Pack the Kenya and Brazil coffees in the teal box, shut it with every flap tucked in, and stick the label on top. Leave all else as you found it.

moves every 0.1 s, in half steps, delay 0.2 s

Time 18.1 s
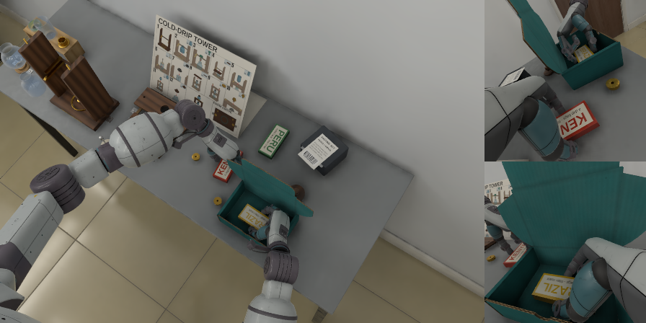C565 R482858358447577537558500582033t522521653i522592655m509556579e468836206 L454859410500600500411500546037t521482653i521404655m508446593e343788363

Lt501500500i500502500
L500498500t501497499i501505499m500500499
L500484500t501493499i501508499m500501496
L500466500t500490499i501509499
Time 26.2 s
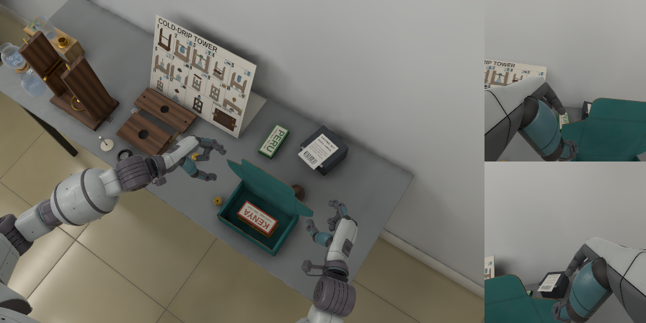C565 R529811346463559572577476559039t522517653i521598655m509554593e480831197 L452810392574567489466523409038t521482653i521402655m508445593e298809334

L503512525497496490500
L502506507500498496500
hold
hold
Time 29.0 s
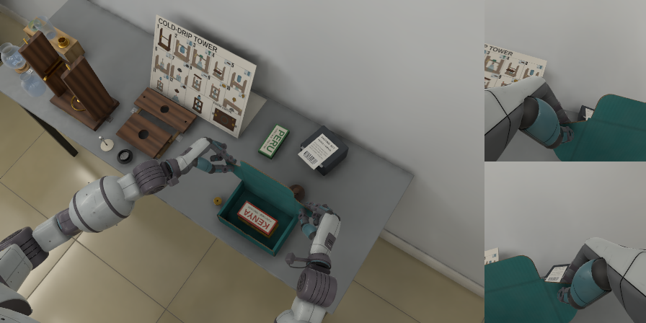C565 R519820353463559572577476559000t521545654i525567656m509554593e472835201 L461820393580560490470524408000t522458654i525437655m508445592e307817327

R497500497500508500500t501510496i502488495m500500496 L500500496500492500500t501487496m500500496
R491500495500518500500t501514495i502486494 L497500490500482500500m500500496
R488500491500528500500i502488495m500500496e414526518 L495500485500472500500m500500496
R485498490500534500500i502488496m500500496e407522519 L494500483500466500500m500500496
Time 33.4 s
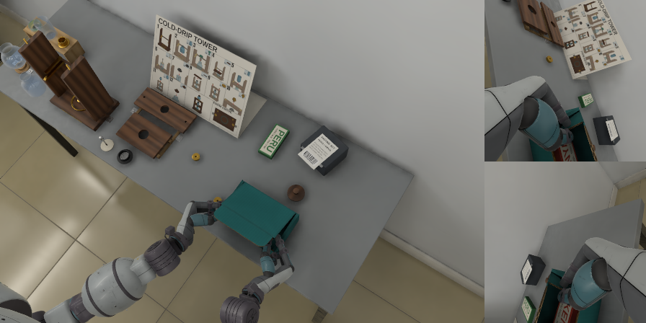C565 R494841336495518598590543497000t519542654i525567656m509556579e440835175 L454842363594518528533457416001t519461654i525436655m509444579e315839270

R499502502t504509498i501493498 L502500501t503491498i501507498
R500502500t499500500i500501500 L499500502t499500500i500501500
R503500499 L499498502t500501500i500499500
R503500499t500500499i500501500 L499498502
R503500497t501500500i500501500 L499498504t501500500i500498500
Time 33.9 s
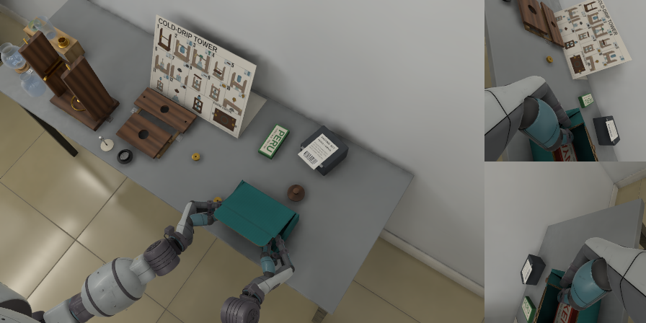C565 R494841336494518598590544497001t519540654i525568656m509556579e441835174 L454842364594518528533457416002t518463654i525436655m508444579e314838270

R503500497t501499500 L496500505t501500499i500497500
R505500498t500495500i499505500m500500501 L494498504t501503499i499491500m500500501
R504498495t501494499i498513499m500499506 L493496502t502505499i497483500m500501506
R496490483t502493499i498518498m500498509 L487490490t503507499i497475497m500500507
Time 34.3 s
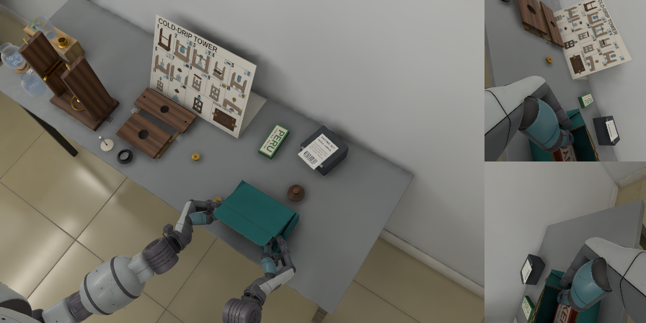C565 R495841335493518598590544498003t519540654i525570656m509556579e443834173 L453841365595518527532456416004t519465654i526437655m508444579e313838271

R486480469t502492499i498517496m500499508 L477482476t502508500i496471496m500501505
R483474457498498499500t502491500i499510499m500501505e503482454 L466472465503502503500t501508500i498485500m500502506e462490483
R486470454497494501500t501490500i499506501m500500503 L462466459507502505500t500509500i499493502m500501506e455488484
R513482471493484506500m500500504e583470457 L467458464515504510500t500510500i500498502m500500507
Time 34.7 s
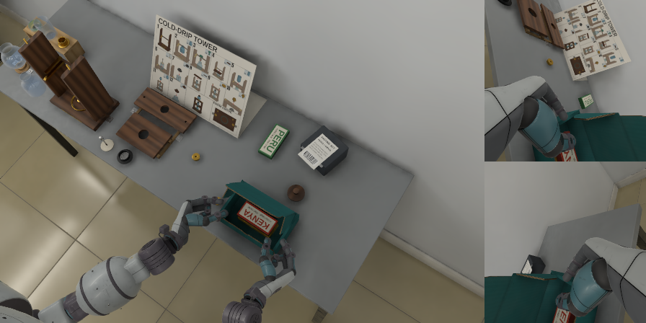C565 R494838331493518598590544498020t521531653i522588653m509554588e443832167 L449838362595518527532456416025t521472653i522409652m509445585e308837269

R543494493489474511500t500497500m500499504e637462474 L477456472526508516500t500510500i500496501
R562502511486470514500t500501500e661456494 L486452480531510521500t500506500
R567506522484468513500e655454509 L491450484531510521500t500502500
R563506527484468513500t500501500e655448522 L494446483531510521500t500499500
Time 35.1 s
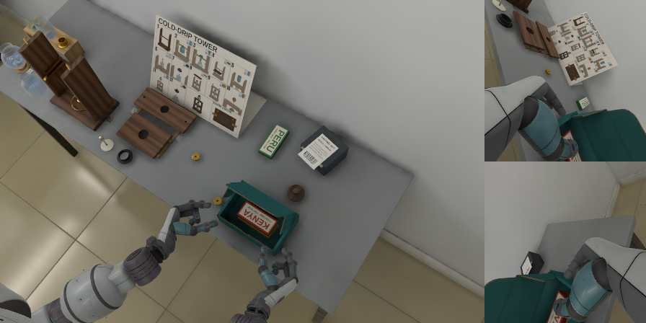C565 R497835326480523595587548507030t521523653i522592655m509554592e466825161 L442829354594524526532472410039t521484653i522404654m509446593e299834269

R560502532484468513500e667430529 L498444484531510521500t500498500
R560502538484468513500e673414541 L506446485531510521500t500498500
R560500545485468511500e663408555 L515448489529510520500
R555502551484468513500e638416569 L523452492529512520500
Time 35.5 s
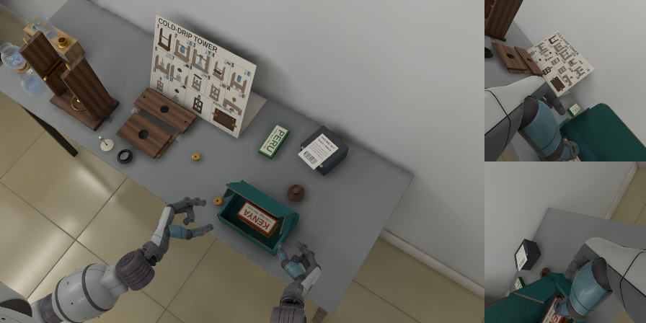C565 R509836332456530585579558520028t521525653i522592655m509554593e499811167 L441818351591533526528498404039t521483653i522402655m509445593e296832276

R550500558484468513500e608434585 L526452493531512521500
R543496566485468511500e579458600 L528454494531510521500
R530496572483468511500e551482612 L534460494529510520500
R513494578485468511500e531500624 L540462496531512521500
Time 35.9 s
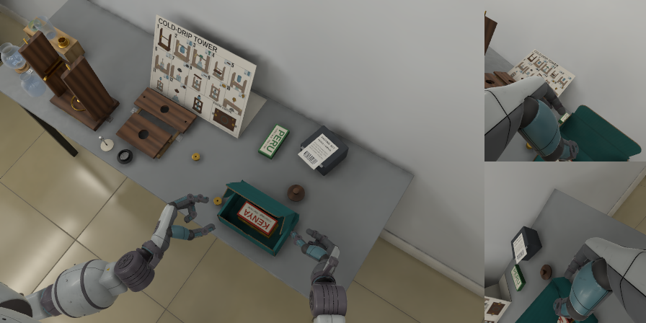C565 R518836342435532569567568531028t521525653i522592655m509554593e522798184 L446808349587541527519523405038t521483653i522402655m509445593e299831287

R498492583485468511500 L542466497531512521500
R480498580484468513500 L544474498529510520500
R463494578485470511500 L546470498530510518500
R446502571485470511500 L546474498531512521500
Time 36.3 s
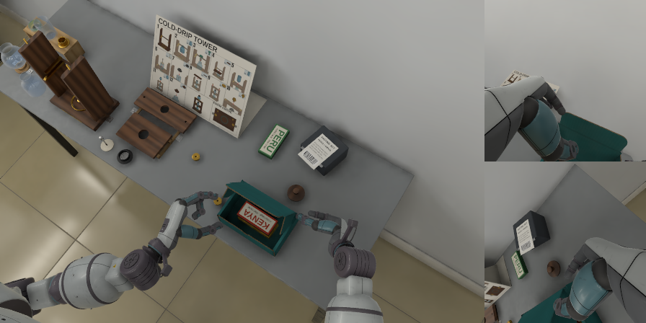C565 R519835358418532548552577537028t521525653i522592655m509554593e526799211 L454801348582547531507546411038t521483653i522402655m509445593e306831298

R434508564485470511500 L544476498531512521500e530484565
R426516553486470509500 L544478498529510520500e531482564
R424520541488472508500 L543480500529510520500
R437518529491480507500 L537482497524510516500
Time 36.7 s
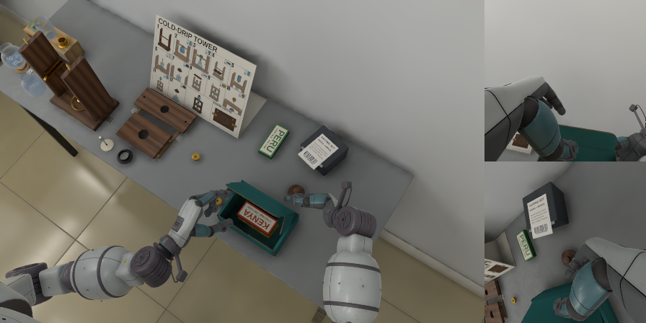C565 R507836371407527525536585538028t521525653i522592655m509554593e523800235 L464796348577552537493565424038t521483653i522402655m509445593e314829310

R457516517492486505500 L527488498516508513500
R478508507 L514492497508504507500
L504496500504502501500
L501500498
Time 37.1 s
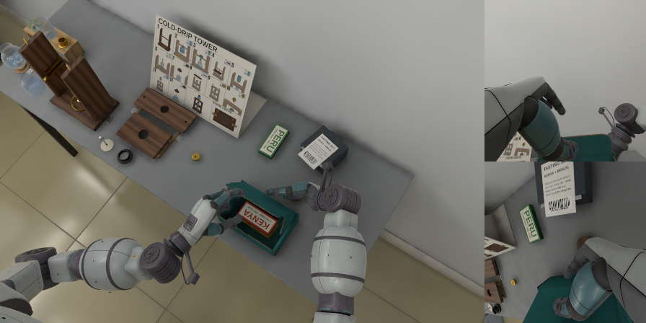C565 R495839376403523510526590536028t521525653i522592655m509554593e519801246 L471793348573554541482574436038t521483653i522402655m509445593e318826317

hold
L501500503498500499500t500498500i500502500
R495502496494500504500 L505506508492500503500t500495500i500505500
R490502494488498508500 L511512517488500508500
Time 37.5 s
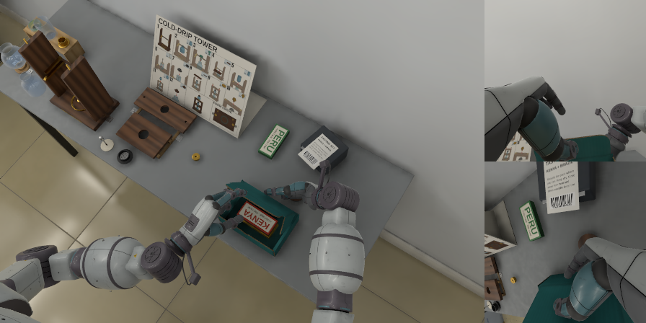C565 R495839376403524510526589536028t521525653i522592655m509554593e519801246 L471792347574554541481575436038t521483653i522402655m509445593e318826317

R491502495485498511500 L517520524482500512500t500496500i500505500e524486533
R495500496486500509500 L521528530480498514500t500496500i500505500
R499500497492500505500 L519532529485498511500t500496500i500505500
L514532520493500508500t500496500i500505500
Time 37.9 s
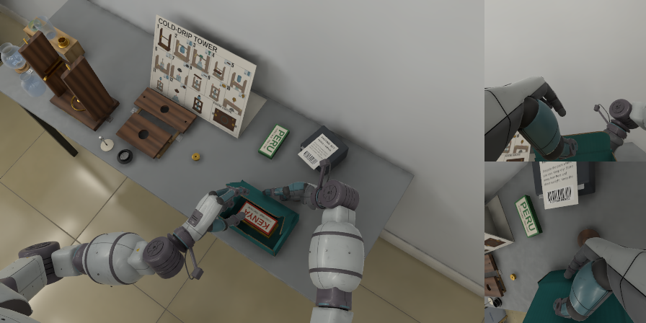C565 R493839375402519508520594529028t521525653i522592655m509554593e518800249 L473796351570562536477567429031t521478653i522408655m509445593e323824322

Ri500499500 L508530514t500496500i501505500
L505524510t500496500i501505500
L504516506t500496500i501505500
Lt500496500i500505500e499498504
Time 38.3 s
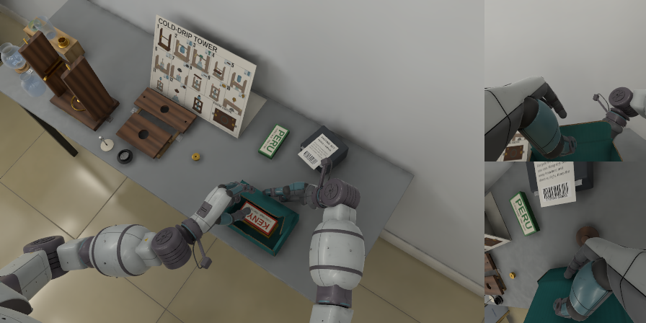C565 R493839374402517507519594527028t521525653i522592655m509554593e518800249 L476802355567567532474562426024t521474653i522413655m509445593e324824323

Lt500495500i500505500
Lt500495500i500505500
Lt500495500i501505500
Lt500495500i501505500
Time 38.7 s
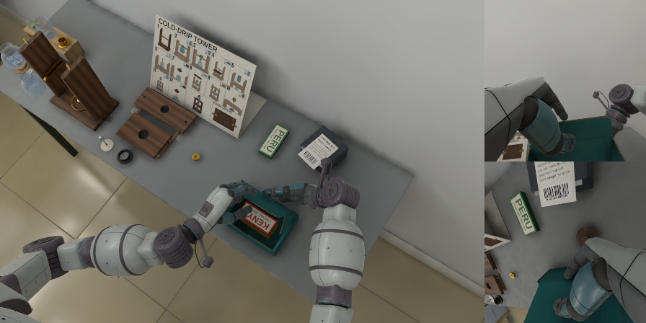C565 R493839374402517507519594527028t521525653i522591655m509554593e518800249 L477804356567567533474562426016t521468653i523419655m509445593e324824323

Lt500495500i501505500
Lt500495500i500505500
Lt500495500i500505500
Lt500495500i501505500
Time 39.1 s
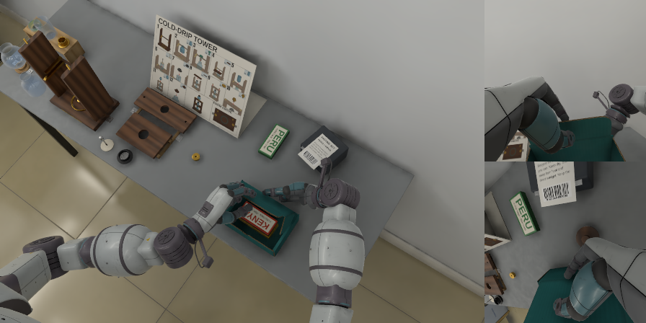C565 R493839374402517507519594527028t521525653i522591655m509554593e518800249 L476804355567567533474562426007t522463653i524425655m509445593e324824323

Lt500495500i501505500
Lt500495500i501505500
Lt499495500i500505500
Lt500495500i500503500
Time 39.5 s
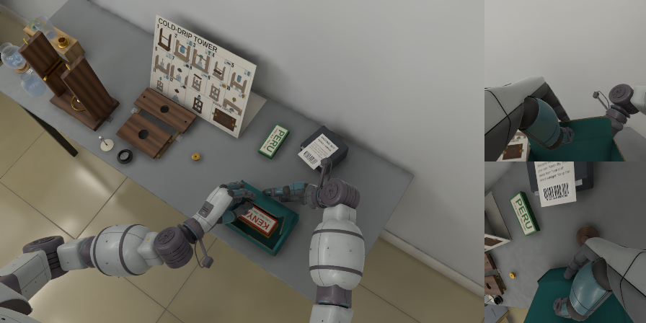C565 R493839374402517507519594527028t521525653i522591655m509554593e518800249 L476804355567567533474562426000t522457653i525431655m509445593e324824323

Lt500495500i500500499
L498502499501500498500t500495498i501507498
L497506497507500494500t501486495i503517494m500500497
L495510492515500489500t503476490i505524490m500501496
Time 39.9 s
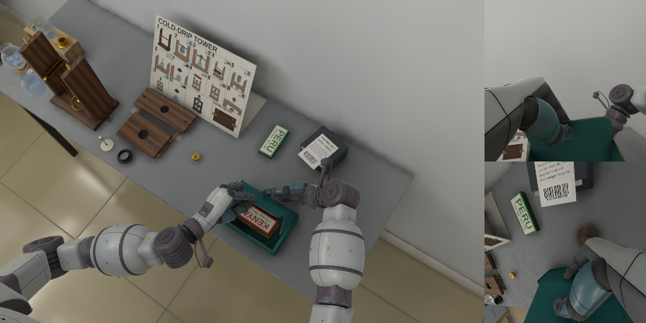C565 R493839374402517507519594527028t521525653i522591655m509554593e518800249 L476804355567567533474562426000t521454654i525433656m509445593e324824323

L491514486524500483500t503473489i505525489
L488518482529500481500t503473489i505525489m500500496e467526436
L486522482532500478500t503474490i505526489m500500496e469526430
R500500500 L488524482532500478500t503475490m500500496e476524429
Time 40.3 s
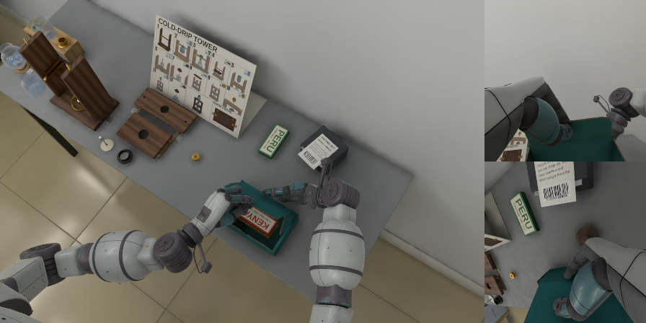C565 R493839374402517507519594527028t521525653i522591655m509554593e518800249 L475806354572556540480572434000t521452653i525435655m509446589e318828313

L491528486532500478500i505527488m500500496e483520438
L492528486532500478500e491512458
L494532487532500478500m500500496e494504487
L494532489532500478500e499496513
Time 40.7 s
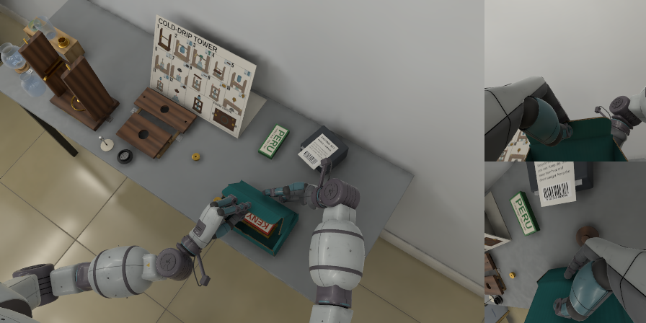C565 R493839374402518507519594527028t521525653i522591655m509554593e518800249 L473809351579534550493587452000t521452653i525435655m509446584e314832302

L495534490529502481500m500500497
L497536490524502483500
L498540493515502489500m500499498
L501542496508500497500
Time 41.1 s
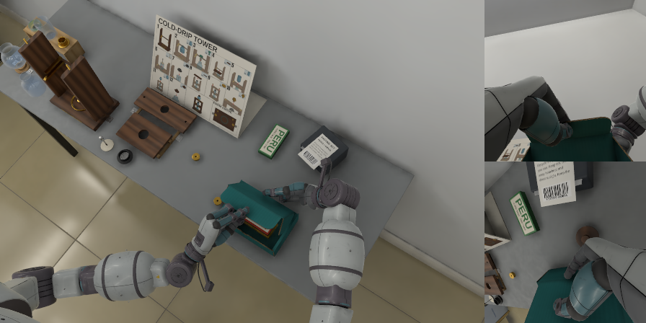C565 R493839374402518507519594527028t521525653i522591655m509554593e518800249 L472813349582513555505595469000t521451653i525435655m509446581e314831304

L503540503
L504536506
L505526504
hold
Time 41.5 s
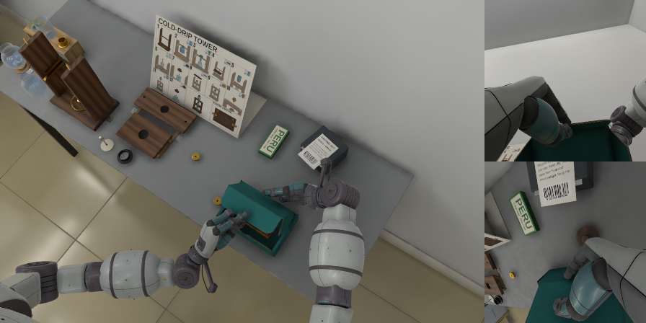C565 R493839374402518507519594527028t521525653i522591655m509554593e518800249 L472820349583504556511597477000t520452653i526435655m509445579e317831307

L504512506
Lt506474489i504526488m500499500
Lt504480493i503520492
R499502497508500495500 L503514499t502493498i501507498m501500500
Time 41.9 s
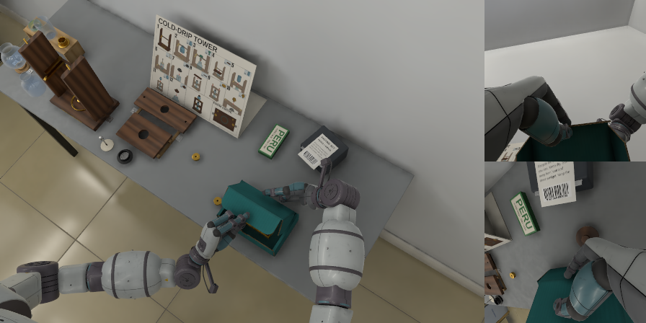C565 R493839374402518508519594527028t521525653i522592655m509554593e518800249 L471821348583503556511597477000t520453653i526435655m509445579e317831307

R496502494517500489500 L500518494t499500500i499500500m500501500
R495502492520500486500 L499524491493500506500t500501500i499500500
R495502492518500488500 L499528491490500509500i500501500
R494502493517500489500i499500499 L498532493486500509500t501500499i500501499
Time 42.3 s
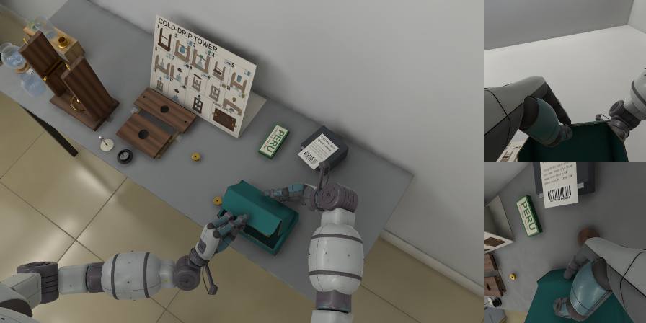C565 R493839374403522509524591535028t521525653i522591655m509554593e518801246 L471823348583504556510597477000t519454654i525432656m509445579e317831307

R494502493517500489500 L498534493482500512500t501501499i500498500
R494502493517500489500 L500536496478500517500t502504499i499491499m500500504
R494504493518500488500i499499500 L500536496476500518500t504505499i499489497m500500507
R494504493518500488500 L501532498473500520500t504508499i498483497m500501510
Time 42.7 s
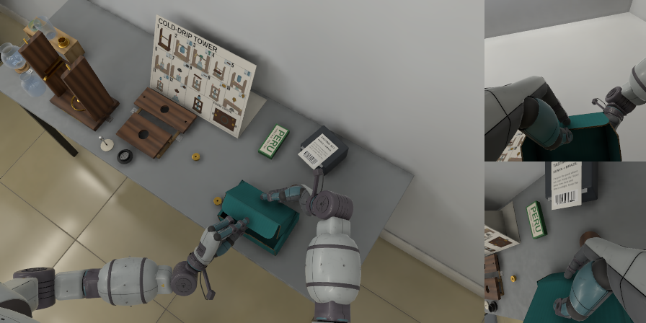C565 R492840373405530513532583546028t521525653i522592654m509554593e519803239 L470830345582516554503594467002t518460654i525430656m509445579e314832303

R494506493516500487500 L499530497470500521500t502505500i498486496
R496504494514496486500 L498524499470498521500t500501500m500499504
R495504496510492485500 L500520500471498519500i498496499m500499504
R494506498507490481500 L502516501476500517500i498499500
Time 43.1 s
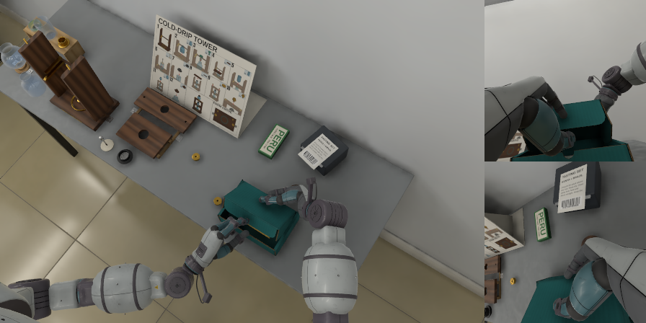C565 R491840372409538516540572557028t523525653i522591654m509554593e519805232 L470838344578540548489584447017t522466653i523411652m509446589e311834292

R494506498507490481500t498500500 L500514500480500514500i499502501
R493506495509490482500e510492491 L498516499488500508500i499503502
R493506495511494483500t497501500i499500501 L499516497i499504502m500500501
R494508493515496484500 L499518497i499503502
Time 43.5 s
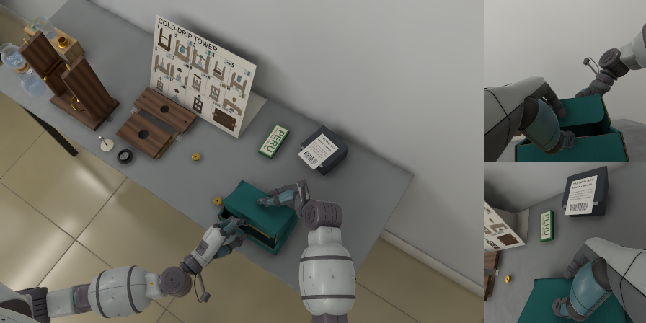C565 R491841371414549513545562564028t523524653i522591654m509554593e520803231 L469841343574553542482575436015t522465653i523414653m509445592e310835289

R494510493516498487500 L498518495i499503501
R494510493518500488500t495502500 L497518492i499501501
R494510493518500488500t495502499 L497514492i499500501
R494510493518500488500t495503499i499499499 L496510494
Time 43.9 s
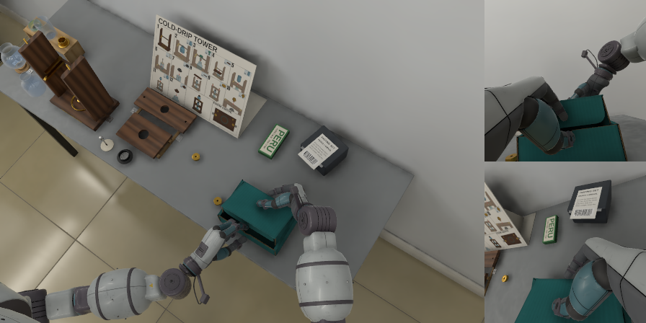C565 R490841371419555517549550571030t523523654i522592655m509554593e521804226 L468845342574553542482575436012t522465653i523420654m509445593e309835287

R494512493517500489500t494503499 L496504494
R494514493515500489500 L496502494
R496512494513500490500 L498500495i499495501
R497510497509500493500t493504499 Li498495501
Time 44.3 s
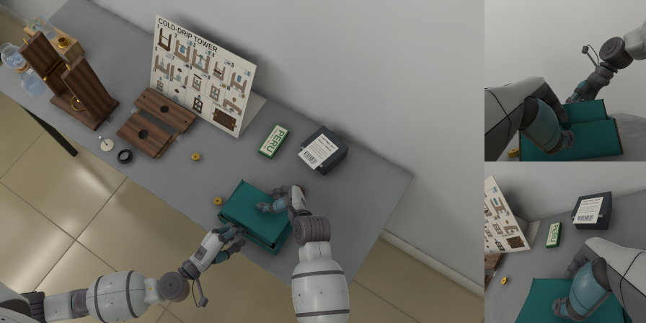C565 R490842370423559524553538576029t523523653i522592655m509554593e520806221 L467846340574553542482575436010t522465653i523423655m509445593e308835286

Li498495501
Li498495501
Rt492504499i499498500 L501500503i498494501
Rt492505499 L499500502
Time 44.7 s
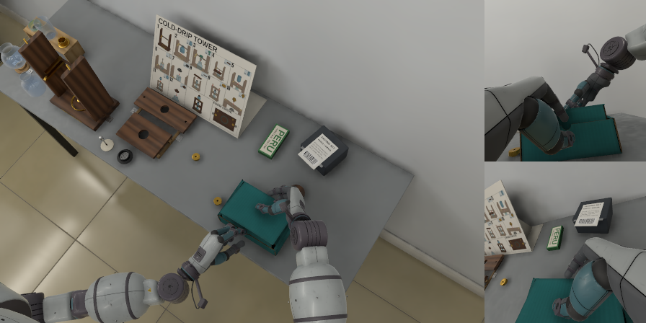C565 R489842370425560526554533578029t523523653i522592655m509554593e519807219 L467846339574553542482575436011t522465653i523421655m509445593e308835285

R499512497506500496500 L496494494
R498512495512500492500 L489490483i498494501
R497514492518500488500i499498499 L484486475
R495512492521500485500t495504499 L480486469i500501499
R494514493522500483500 L480482469i501504499
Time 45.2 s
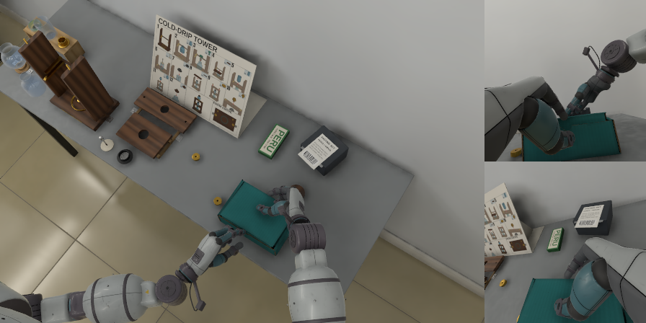C565 R489843370428562531555525579027t520525653i522591655m509554593e518808216 L464844336574554542482575436014t522465653i522415656m509445593e305835283

R496514494521500485500t496503499 L480484469
R498514495518500488500 L485484473e482494491
R497516497514500491500 L487490478
L492494488
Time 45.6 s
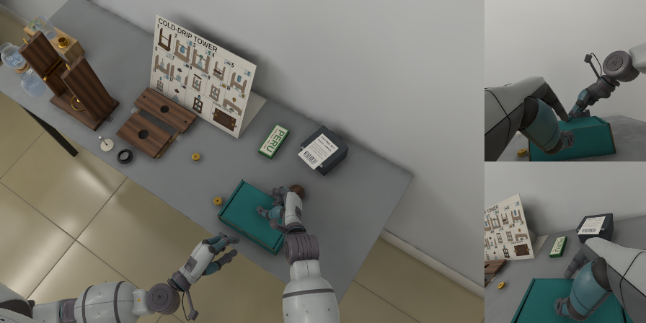C565 R489844369434564540557508582026t522526653i522591654m509554593e515810210 L460840330574553542482575436012t522465653i523419655m509445593e301833280

Rt494502499i499499500 L495498496
Rt493501500i499500501 L498498499
hold
R497516501501502496500t492501500i499501500
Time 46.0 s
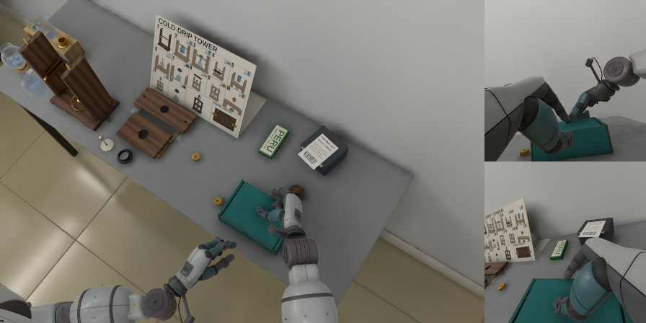C565 R489844368435563541557504582026t523526653i522590655m509554593e515810209 L459839327574553542482575436012t522465653i523419655m509445593e299833279

hold
hold
Rt492500500i500501500
Rt491500500i500500499
